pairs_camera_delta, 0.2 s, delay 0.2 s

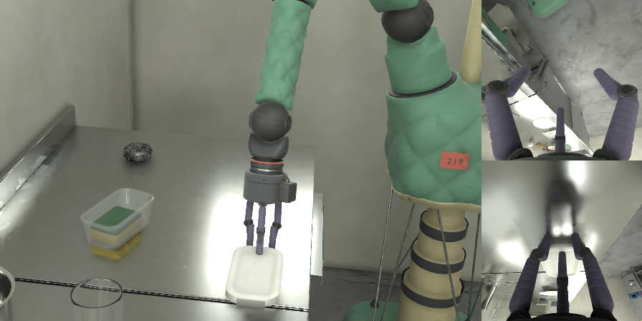R 39 165 1347, -7 98 17, 91 -1 41, 37. L 473 -87 1214, -4 90 42, 99 9 -9, 102. Camera 1557, 4 -91 -42

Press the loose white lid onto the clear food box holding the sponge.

R: position x=+0 y=+2 z=+1 rotation rx=+0.2 ry=+0.0 rz=+0.0 grip=-23 | L: position x=+0 y=+0 z=+0 rotation rx=+0.0 ry=+0.0 rz=+0.1
